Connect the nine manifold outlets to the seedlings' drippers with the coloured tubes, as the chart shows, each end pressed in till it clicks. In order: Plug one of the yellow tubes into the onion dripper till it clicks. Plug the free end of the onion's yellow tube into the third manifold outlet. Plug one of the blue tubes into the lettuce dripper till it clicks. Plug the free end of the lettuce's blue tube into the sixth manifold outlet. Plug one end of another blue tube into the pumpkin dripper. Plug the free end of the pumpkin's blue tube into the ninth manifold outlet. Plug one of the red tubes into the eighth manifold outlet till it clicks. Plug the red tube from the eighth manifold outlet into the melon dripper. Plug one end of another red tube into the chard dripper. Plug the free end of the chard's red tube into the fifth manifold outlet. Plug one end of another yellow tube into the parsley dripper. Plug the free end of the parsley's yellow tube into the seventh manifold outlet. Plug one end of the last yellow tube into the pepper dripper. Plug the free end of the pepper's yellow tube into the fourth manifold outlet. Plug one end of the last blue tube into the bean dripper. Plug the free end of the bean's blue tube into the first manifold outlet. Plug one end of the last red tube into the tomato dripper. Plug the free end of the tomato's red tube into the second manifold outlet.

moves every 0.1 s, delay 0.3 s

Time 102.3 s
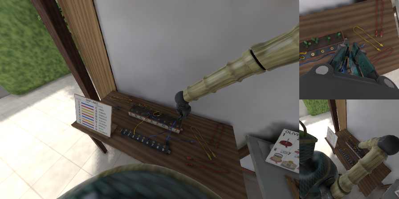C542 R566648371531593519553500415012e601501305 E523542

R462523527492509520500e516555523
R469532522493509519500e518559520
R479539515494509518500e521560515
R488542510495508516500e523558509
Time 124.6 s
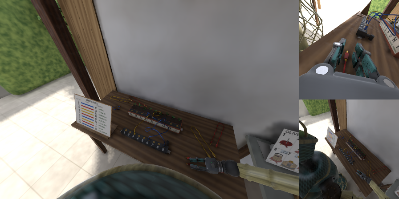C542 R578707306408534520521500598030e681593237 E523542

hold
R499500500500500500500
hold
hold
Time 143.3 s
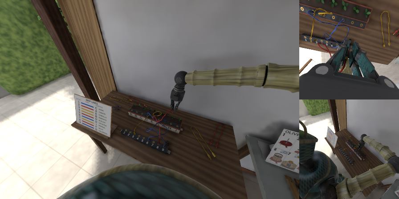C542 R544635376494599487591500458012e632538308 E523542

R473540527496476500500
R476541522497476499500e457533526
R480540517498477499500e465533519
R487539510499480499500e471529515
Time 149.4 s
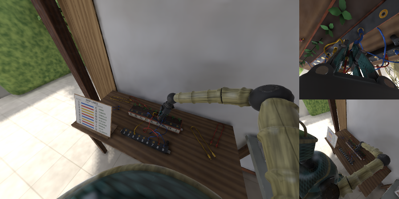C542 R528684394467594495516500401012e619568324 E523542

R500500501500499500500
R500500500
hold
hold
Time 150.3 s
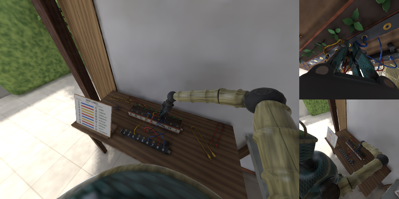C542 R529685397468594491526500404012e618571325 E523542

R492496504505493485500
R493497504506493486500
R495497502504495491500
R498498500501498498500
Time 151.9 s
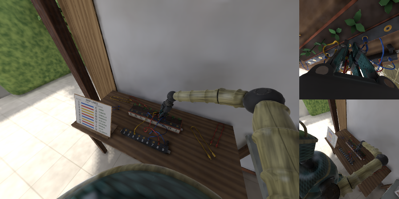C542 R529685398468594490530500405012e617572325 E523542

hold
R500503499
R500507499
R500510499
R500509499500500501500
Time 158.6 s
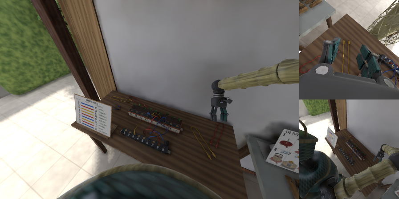C542 R624647357499573432400499501060e629527305 E523542

R515553495491520503500e514565504
R514551495492519504500
R512547496492518504500
R511543496493517504500
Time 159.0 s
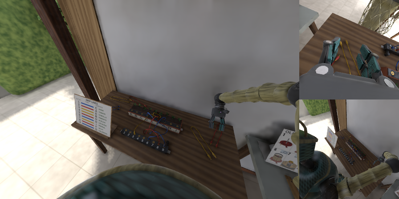C542 R630672356474561425406500533060e635555311 E523542

R511540496494515504500
R509532496496512504500
R506521497498508503500
R503510499499504501500
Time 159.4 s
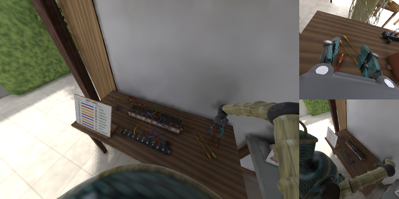C542 R636692354450549429418500558060e638582311 E523542

R499503500500502500500
hold
hold
R500500500
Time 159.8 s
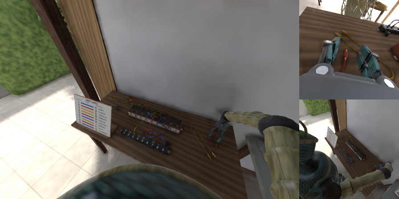C542 R639703353439543434426500568060e639597309 E523542

hold
hold
hold
R499500501
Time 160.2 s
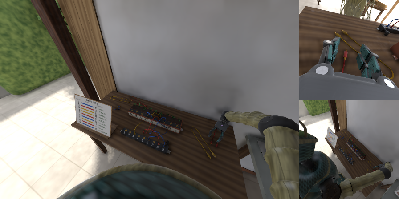C542 R639703353439544434427500568060e639597309 E523542

hold
hold
hold
R496504495500498500466
R492509492500496500500
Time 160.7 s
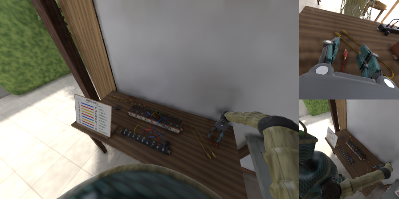C542 R639703354439544434427500568060e639597309 E523542

R493513493500496500500
R497514497
R499512499
R500508500
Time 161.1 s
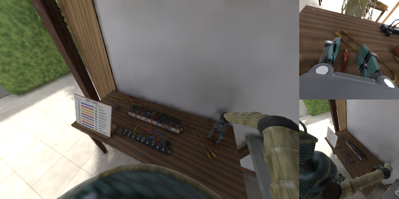C542 R637705352440544433425500566048e638597310 E523542

hold
hold
R500501498
R500501497500501500474
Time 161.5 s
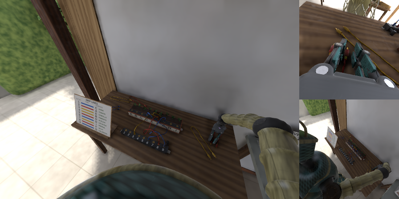C542 R637710351442543432424500565026e636602310 E523542

R500501497
hold
hold
Re503502497
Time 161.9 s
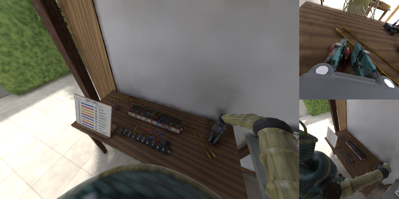C542 R637710351441544432424500565025e637601310 E523542

Re507504493
Re511507489
Re512509487
Re512509485
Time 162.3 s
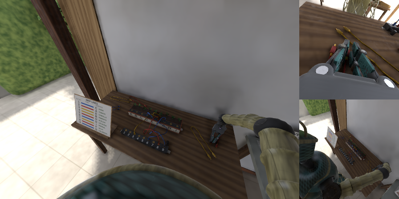C542 R637710350441544432424500565012e638601309 E523542

R500500500e511511486
Re510511486
Re509511487
Re508511488
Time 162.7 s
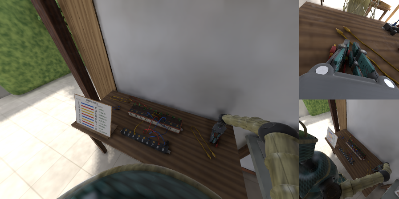C542 R637710351442544432424500565012e642605304 E523542

Re507512488
R499499499e507511488
R500497499e505503493
R499493501e503493498
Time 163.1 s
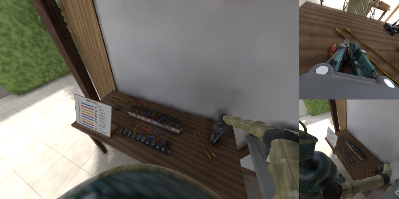C542 R637710351441544432424500565012e646609299 E523542

R498486504501502499500
R496480508502504497500
R494474512504507496500
R492469517505509495500
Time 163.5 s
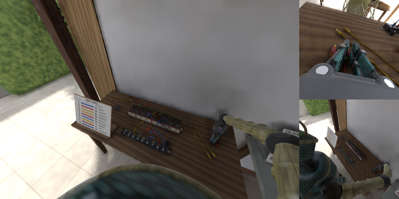C542 R637708350441544432424500565012e648610296 E523542

R489465525507513493500
R485462531508516491500e518463483
R484458535508518489500
R483457536508519488500
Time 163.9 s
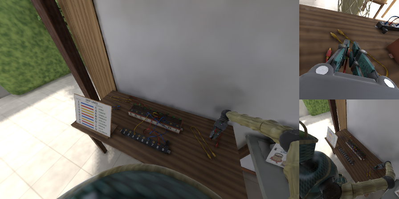C542 R634698356438550440431501572012e654599293 E523542

R482458537508519487500
R482458538507519487500e506460490
R482458538506519486500
R482459538505519486500
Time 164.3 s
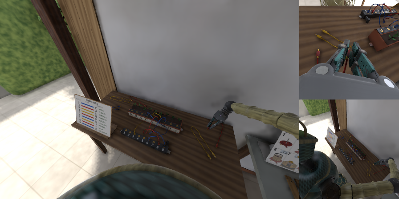C542 R628682370435567463451501587012e660582288 E523542

R482459539503519486500
R481461538502519485500e483456512
R477463535502519485500
R473469530501519484500
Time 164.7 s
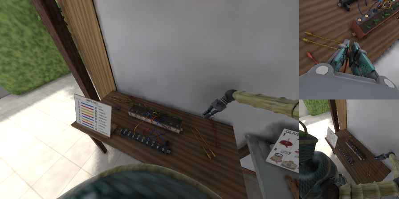C542 R620664386444581486477500597012e660563287 E523542

R464479518499520484500
R455490506498520484500e456447521
R450502494497519484500e449450523
R448509485495518485500e440454526
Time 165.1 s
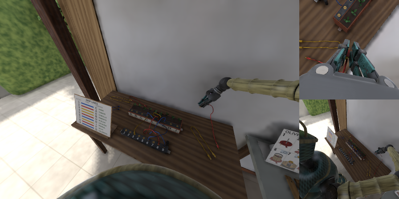C542 R611649401462592502506500600012e650544293 E523542

R447513482494518486500e431459529
R447514482494518487500e425467530
R448514483493518487500e422476529
R450513483492518488500
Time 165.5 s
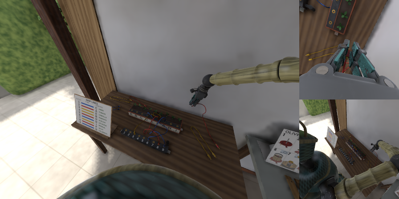C542 R590648400485599505534500594012e628522303 E523542

R454512484492516489500
R458514485491515491500
R463518487491516491500e449512520
R468523489490516491500
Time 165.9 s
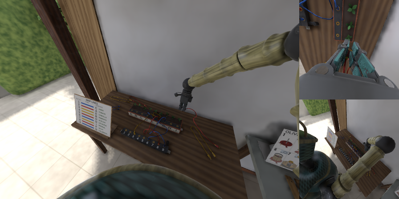C542 R569654393505600497559500581012e595511315 E523542

R477529493490515492500
R486532497491513494500
R495531499493511495500e477532517
R500527500495509496500e477526513
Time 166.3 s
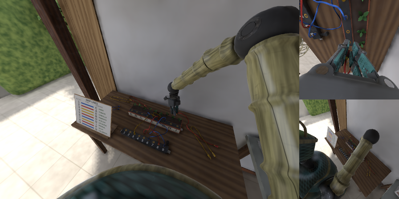C542 R552662387516597481576500565012e571515324 E523542

R501519500497506498500e483519509
R500511500498503499500e490511505
R500505500499501499500
hold
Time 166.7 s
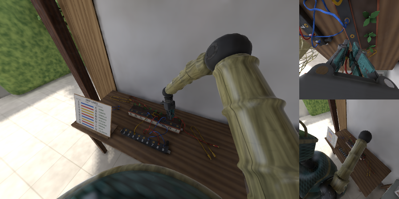C542 R549675386519592467586500550012e560529332 E523542

hold
hold
hold
hold
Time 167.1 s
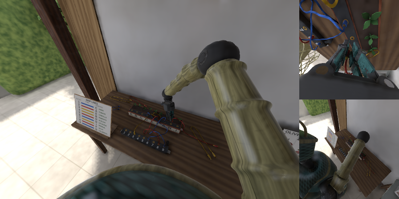C542 R549678386520591464588500548012e557532333 E523542

hold
R500500499
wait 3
R501507504499501500500
R501515507498501499500
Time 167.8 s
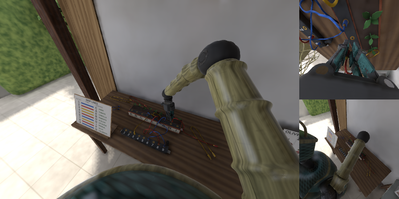C542 R549678386520591464588500548012e557532333 E523542

R501520507498500499500
R501521507
R500517503e500518506
R499512500e501512504
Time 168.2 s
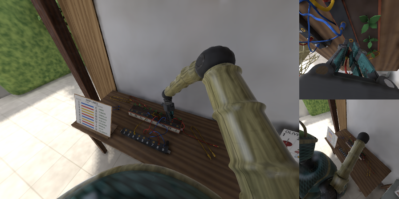C542 R549683388520591462588501547012e557536335 E523542

R500507499
R500504500
R499502500
hold
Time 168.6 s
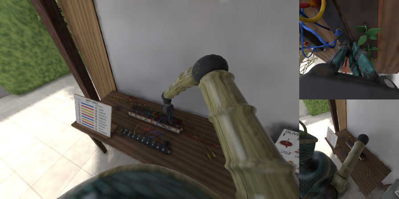C542 R549689389520590462588500548012e557544337 E523542

hold
hold
R500503500
R500504500501500501500
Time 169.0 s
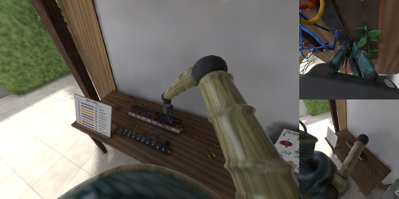C542 R549690389520590462588500548012e556544337 E523542

R500505500505500503500
R500505500509500505500
R500505500511500505500
R500506500510500505500
R500509500507500504500
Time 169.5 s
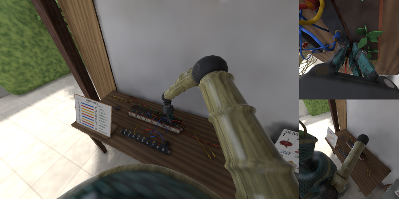C542 R549691389519592465588500548012e557544337 E523542

R500510500503500502500
R500509500
hold
hold
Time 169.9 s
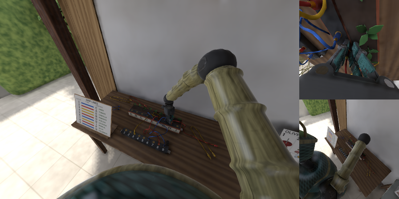C542 R549692390513596476588500548012e560539336 E523542

R500504500
R500499500
R500498500
hold
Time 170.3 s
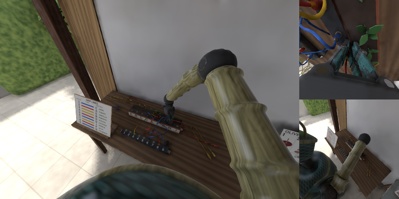C542 R549692390513596476588500548012e560539336 E523542

hold
R500498500500500500512
hold
hold
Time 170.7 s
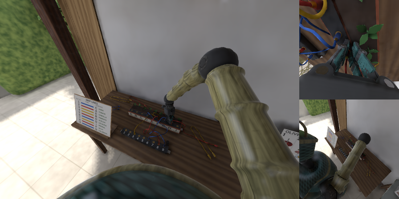C542 R549691389512597477588500548012e560537335 E523542

hold
R500498500
R499495502
R498487503
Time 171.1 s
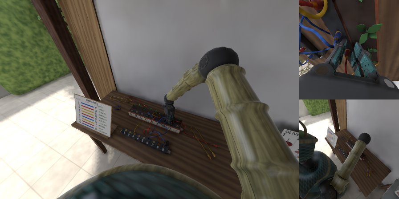C542 R549691389512597477588500548024e560537335 E523542

R497476505
R496468507
R496464508e502479492
R496462508e503478491
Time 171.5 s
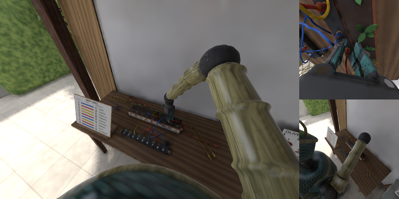C542 R548687390512597477588500548024e560535334 E523542

R496459509500499500500e502477489
R499455506501494501536
R503451500504488503500
R509449493506481505500e523454472
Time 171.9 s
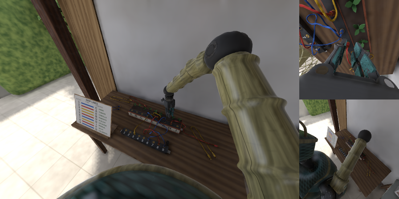C542 R547671394513597478588500548024e560526331 E523542

R515449487507474507500e538453466
R519449484508470508500e550456461
R520449483507470509500e560463458
R521450483506470510500e560470456
